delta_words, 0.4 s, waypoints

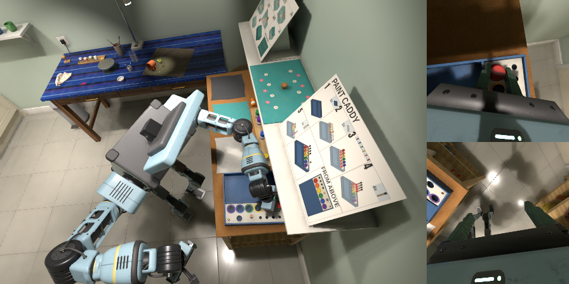R -213 893 35, 0 100 0, -49 0 -87, 110. L 190 1058 277, 47 87 -13, -32 3 -95, 30. Base. Camera 1127, -10 84 53, 99 12 0

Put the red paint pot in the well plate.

L down 8 tipaway 0 close 6 B500500500
